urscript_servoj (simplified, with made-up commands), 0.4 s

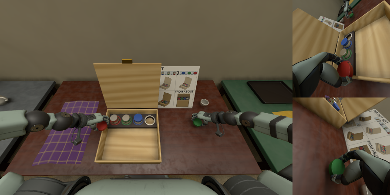R joints 123 71 15 107 10 -10 -106, 420 -331 843, 1 0 -100, 67 74 1, 45, tips 12 12 105, 20 69 105, 5 70 105, -8 36 47. L joints 155 60 -6 136 10 3 -91, 360 240 932, 0 -1 -100, -66 75 0, 44, tips 13 -12 105, 21 -68 105, 6 -70 105, -8 -35 48. Torso joints 767. Base. Head 0 53. Camera 128 -1 1492, 60 0 -80, 0 -100 0
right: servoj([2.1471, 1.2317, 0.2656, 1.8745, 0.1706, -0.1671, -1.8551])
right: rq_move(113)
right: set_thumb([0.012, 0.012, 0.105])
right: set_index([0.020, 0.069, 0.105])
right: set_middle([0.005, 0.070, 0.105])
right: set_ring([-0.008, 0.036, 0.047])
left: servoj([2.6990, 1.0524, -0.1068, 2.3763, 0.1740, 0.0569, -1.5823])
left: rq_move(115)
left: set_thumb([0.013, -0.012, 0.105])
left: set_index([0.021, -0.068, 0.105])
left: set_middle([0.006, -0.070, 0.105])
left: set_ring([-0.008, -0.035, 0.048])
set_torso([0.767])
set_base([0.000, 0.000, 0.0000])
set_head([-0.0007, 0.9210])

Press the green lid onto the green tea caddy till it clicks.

right: servoj([2.1803, 1.0994, 0.3690, 2.1002, 0.2295, 0.0461, -1.6355])
right: rq_move(160)
right: set_thumb([0.017, 0.053, 0.089])
right: set_index([0.018, 0.046, 0.101])
right: set_middle([0.004, 0.048, 0.099])
right: set_ring([-0.008, 0.035, 0.048])
left: servoj([2.7078, 1.0501, -0.1093, 2.3781, 0.1763, 0.0534, -1.5776])
left: rq_move(162)
left: set_thumb([0.017, -0.052, 0.090])
left: set_index([0.018, -0.045, 0.100])
left: set_middle([0.005, -0.047, 0.098])
set_torso([0.765])
set_head([0.0018, 0.9201])
